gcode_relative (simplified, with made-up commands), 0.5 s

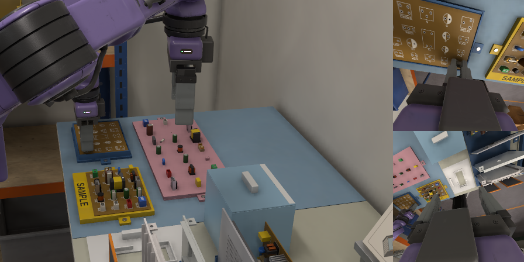R 413 -240 1115, 0 0 -100, -28 -96 0, 94. L 330 196 837, 0 0 -100, -10 -100 0, 13. Base. Camera 106 -1045 1484, 35 83 -44, 93 -36 4

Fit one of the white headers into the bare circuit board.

T2 G91 G1 X0.1 Y-0.1 Z-1.0 A0.0 B0.0 C0.0 S8.2
